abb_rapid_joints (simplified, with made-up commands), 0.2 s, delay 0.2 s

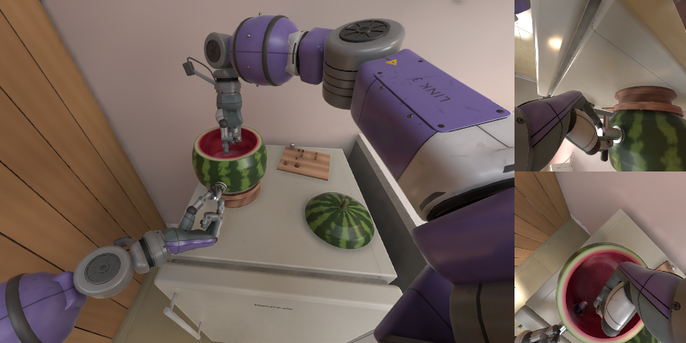R joints 133 32 -112 57 117 -95 53, 554 -205 174, -66 38 -65, 55 -34 -76, 0, tips 21 44 80, 17 48 125, 6 44 74, -10 40 66. L joints 89 37 -92 111 127 -5 151, 458 -122 111, 49 -81 31, 41 53 74, 9, tips 21 -28 125, 16 -60 125, 7 -45 62, -10 -43 56. Torso joints 413. Base. Head -33 41. Camera 164 -46 452, 63 -41 -66, -55 -84 0
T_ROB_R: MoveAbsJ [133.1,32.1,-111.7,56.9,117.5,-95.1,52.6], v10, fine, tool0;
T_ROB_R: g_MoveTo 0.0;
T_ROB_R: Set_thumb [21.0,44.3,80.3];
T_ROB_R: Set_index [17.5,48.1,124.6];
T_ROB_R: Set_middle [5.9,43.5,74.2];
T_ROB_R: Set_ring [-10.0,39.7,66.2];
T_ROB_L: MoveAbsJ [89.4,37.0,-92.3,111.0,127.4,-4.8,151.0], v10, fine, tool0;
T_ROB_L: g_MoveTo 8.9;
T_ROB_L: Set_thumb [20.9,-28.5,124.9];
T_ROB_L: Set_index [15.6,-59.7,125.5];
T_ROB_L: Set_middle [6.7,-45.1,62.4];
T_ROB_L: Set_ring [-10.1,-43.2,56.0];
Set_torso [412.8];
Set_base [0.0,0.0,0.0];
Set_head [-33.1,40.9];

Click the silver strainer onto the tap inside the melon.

T_ROB_R: MoveAbsJ [133.2,32.2,-111.6,57.0,117.5,-95.1,52.7], v10, fine, tool0;
T_ROB_R: g_MoveTo 49.7;
T_ROB_R: Set_thumb [15.8,-1.1,124.4];
T_ROB_R: Set_index [15.0,101.8,124.7];
T_ROB_R: Set_middle [5.7,43.9,73.9];
T_ROB_R: Set_ring [-10.0,39.7,66.1];
T_ROB_L: MoveAbsJ [89.1,37.2,-92.2,111.2,127.3,-4.9,150.9], v10, fine, tool0;
T_ROB_L: g_MoveTo 0.0;
T_ROB_L: Set_thumb [23.5,-45.7,119.8];
T_ROB_L: Set_index [17.6,-47.7,121.8];
T_ROB_L: Set_middle [6.6,-45.2,63.2];
T_ROB_L: Set_ring [-10.1,-43.3,55.9];
